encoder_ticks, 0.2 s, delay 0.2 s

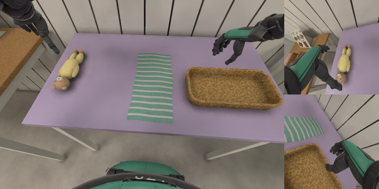R joints 76 67 -70 100 81 -55 1, 557 -266 143, -1 0 -100, 86 51 -1, 46, tips 15 17 124, 21 77 125, 4 79 125, -12 79 122, -28 81 109. L joints 44 58 -22 112 35 -102 63, 520 375 203, 0 0 -100, -75 -66 0, 96, tips 15 26 115, 21 -119 116, 4 -120 118, -13 -120 113, -29 -117 93. Torso joints 240. Base. Camera 131 7 498, 54 6 -84, 9 -100 -1
2911,2809,1250,3187,2972,1425,2058,46,15,17,124,21,77,125,4,79,125,-12,79,122,-28,81,109,2552,2705,1797,3325,2446,882,2766,96,15,26,115,21,-119,116,4,-120,118,-13,-120,113,-29,-117,93,240,0,0,2048

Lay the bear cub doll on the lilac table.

2909,2808,1251,3183,2973,1429,2051,48,15,15,124,21,79,126,4,78,125,-12,80,122,-27,81,109,2584,2624,1733,3232,2322,814,2901,96,15,26,115,21,-119,117,4,-120,118,-13,-120,113,-28,-116,93,240,0,0,2048
